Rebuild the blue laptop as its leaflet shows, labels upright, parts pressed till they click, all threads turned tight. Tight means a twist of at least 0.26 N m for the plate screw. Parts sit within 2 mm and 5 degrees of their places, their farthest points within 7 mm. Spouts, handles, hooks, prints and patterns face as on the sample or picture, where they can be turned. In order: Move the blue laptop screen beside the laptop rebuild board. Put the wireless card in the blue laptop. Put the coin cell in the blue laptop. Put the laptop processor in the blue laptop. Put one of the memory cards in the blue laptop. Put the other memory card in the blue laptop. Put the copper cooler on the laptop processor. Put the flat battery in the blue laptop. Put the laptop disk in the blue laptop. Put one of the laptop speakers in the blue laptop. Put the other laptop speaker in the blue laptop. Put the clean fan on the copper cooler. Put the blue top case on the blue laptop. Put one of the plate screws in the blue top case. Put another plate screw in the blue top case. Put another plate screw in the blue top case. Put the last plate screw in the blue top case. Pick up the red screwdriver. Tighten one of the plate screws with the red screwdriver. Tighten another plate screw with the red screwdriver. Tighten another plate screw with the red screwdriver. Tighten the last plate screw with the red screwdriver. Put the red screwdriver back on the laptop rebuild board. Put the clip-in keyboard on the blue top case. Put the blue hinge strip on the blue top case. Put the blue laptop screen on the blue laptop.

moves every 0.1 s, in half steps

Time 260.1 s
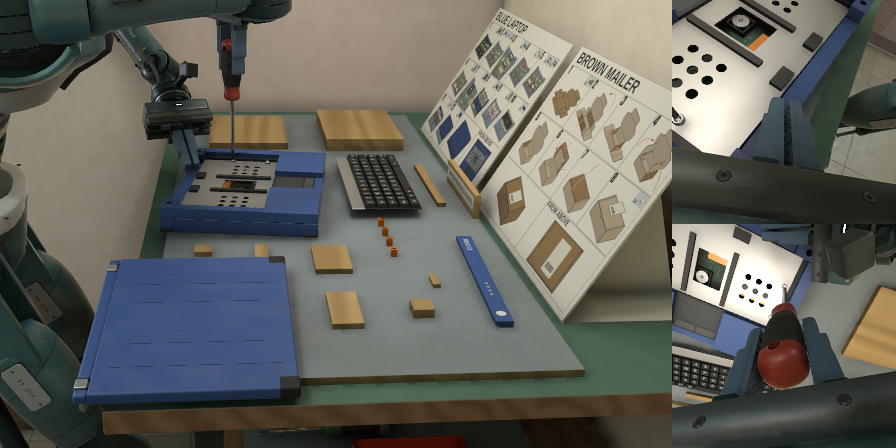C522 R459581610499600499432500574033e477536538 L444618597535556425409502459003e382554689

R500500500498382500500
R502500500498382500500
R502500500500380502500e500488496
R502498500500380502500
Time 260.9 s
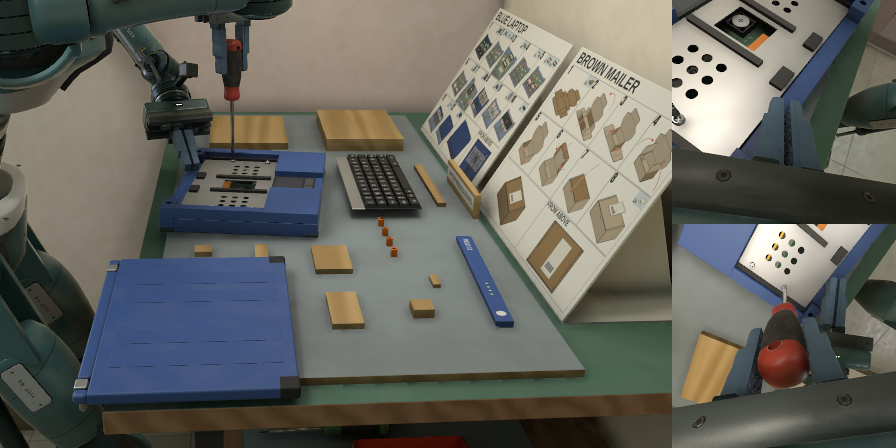C522 R459581610501600499440500420033e477535538 L444618597535556425409502459003e382555689

R502500500500380500500
R502500500500382500500
R502500502500382502500
R502500502500382502500
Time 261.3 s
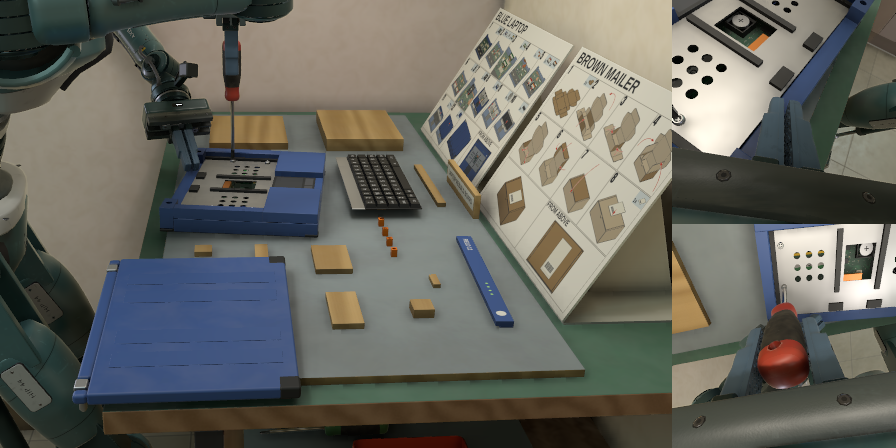C522 R459581610500600500523500403033e477536537 L444618597535556425409502459003e382555689

R502500500500390500500
R500500500500430500500
R500500500500474500500
hold
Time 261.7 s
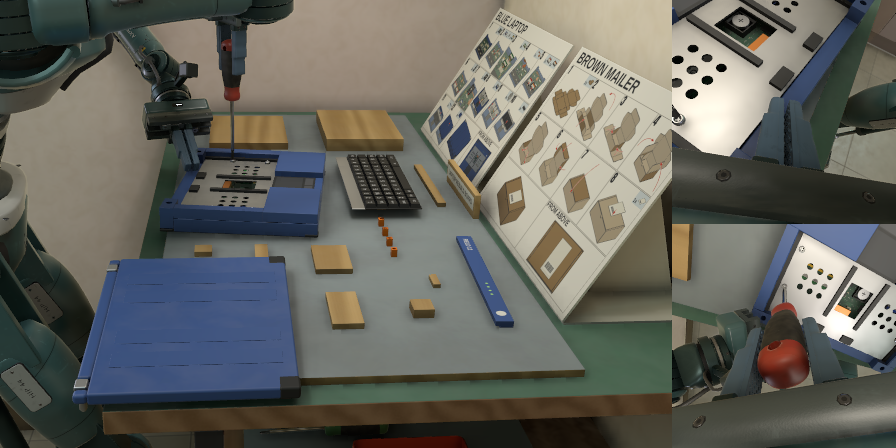C522 R459581610500600501561501420033e477536537 L444618597535556425409502459003e382555689

hold
R502500500500500500500
hold
R502506500
R502514502500508500500
R500512502500548500500
R500506500500592500500
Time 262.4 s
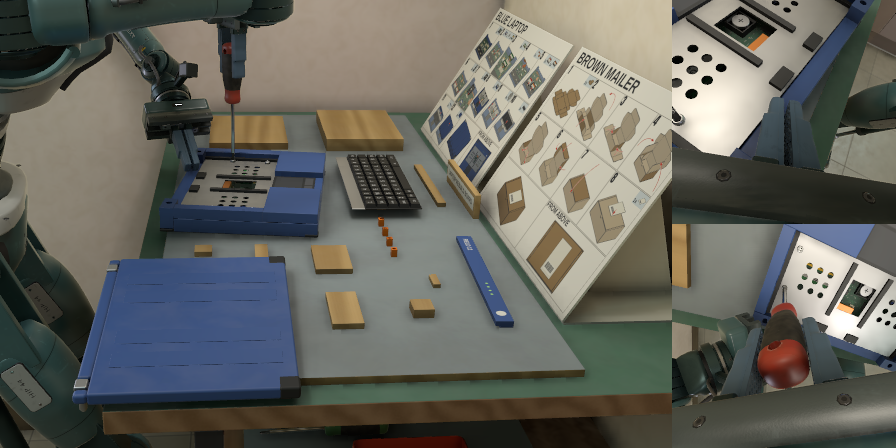C522 R459582610500600501549501413033e477537537 L444618597535557425409502459003e382554689

R500506500500616500500
R500506500500620500500
R500506500500620500500
R500506500500622500500
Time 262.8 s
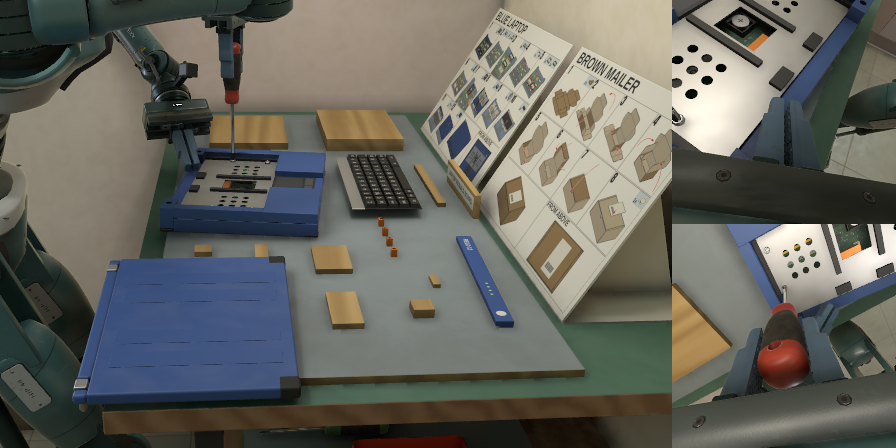C522 R459582610501600500466501406033e477535537 L444618597535556425409502459003e382555689

R502506500500622500500
R500506502500622500500
R500506502500622500500
R500506502500620500500
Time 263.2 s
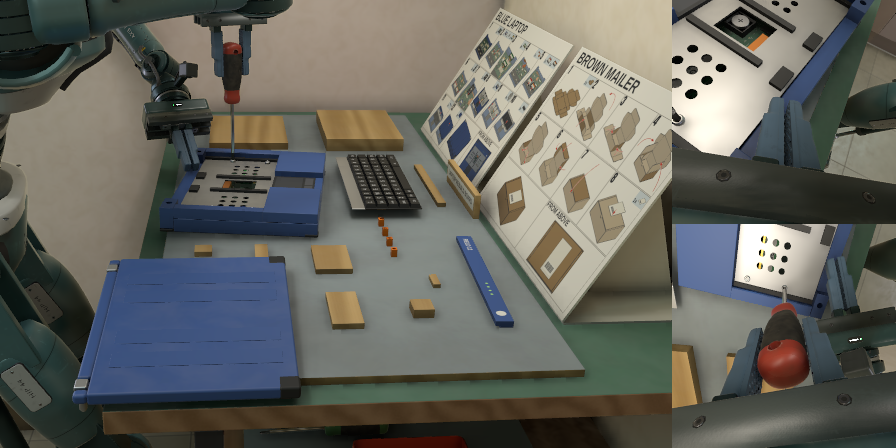C522 R459582610501600499406500467033e477534538 L444618597535556425409502459003e382555689

R502506502500620500500e500506502
R500506502500620500500
R500504502500622500500
R500504502500622500500
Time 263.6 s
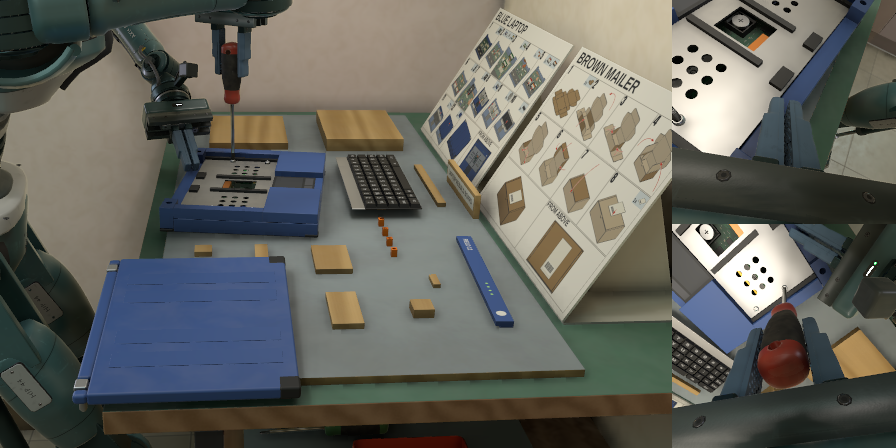C522 R459582610500600498414500552033e477534538 L444618597535556425409502459003e382554689

R502504500500620500500
R502504500500620500500
R502504502500622500500
R502504502498622500500
